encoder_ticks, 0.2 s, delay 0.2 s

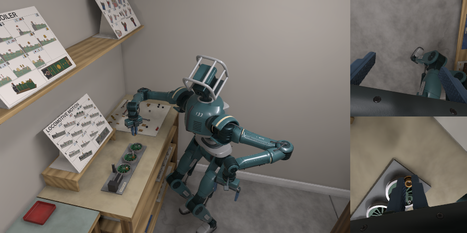R joints 74 59 -67 116 -93 102 -42, 408 -260 95, 0 0 -100, -99 -10 0, 12. L joints 90 122 -100 141 -98 84 -135, 189 420 33, 0 0 -100, 42 -91 0, 110. Torso joints 355. Base. Camera 936 1023 1107, -47 -70 -54, -84 54 2
2894,2724,1289,3362,989,3208,1574,12,3075,3437,908,3657,935,3003,509,110,355,0,0,2048

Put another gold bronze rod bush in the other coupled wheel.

2905,2588,1267,3340,967,3221,1596,0,3075,3438,908,3657,935,3003,509,110,355,0,0,2048
